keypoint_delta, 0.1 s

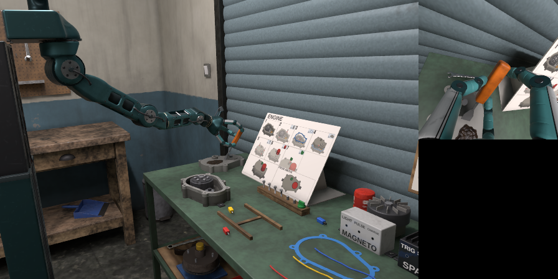R 113 374 1588, 85 53 8, 11 -1 -99, 50, tips 0 -11 154, 39 23 153, -39 22 152. Base. Camera 520, -1 24 97, 100 5 0

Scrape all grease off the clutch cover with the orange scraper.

R477505496500500486497500516t500517491i496497500m504497500
